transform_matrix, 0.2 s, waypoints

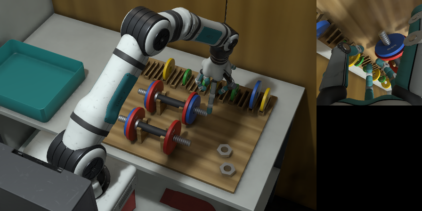R 665 -128 161, 6 15 -99, 0 99 15, 42, tips 0 -35 147, 113 -37 129, 15 21 147, -15 21 147, -113 -37 129. Base. Camera -482 -537 1354, 60 33 -73, 45 -89 -3
matrix: -0.998 -0.003 0.064 0.665 0.007 0.989 0.147 -0.128 -0.064 0.148 -0.987 0.161; gripper: 0.042; thumb: 0.000 -0.035 0.147; index: 0.113 -0.037 0.129; middle: 0.015 0.021 0.147; ring: -0.015 0.021 0.147; little: -0.113 -0.037 0.129
base: 0.000 0.000 0.000

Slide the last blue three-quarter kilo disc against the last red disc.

matrix: -0.994 0.001 0.113 0.700 0.012 0.995 0.096 -0.168 -0.112 0.097 -0.989 0.161; gripper: 0.033; thumb: 0.000 -0.031 0.146; index: 0.112 -0.037 0.130; middle: 0.013 0.019 0.146; ring: -0.014 0.019 0.146; little: -0.112 -0.036 0.130
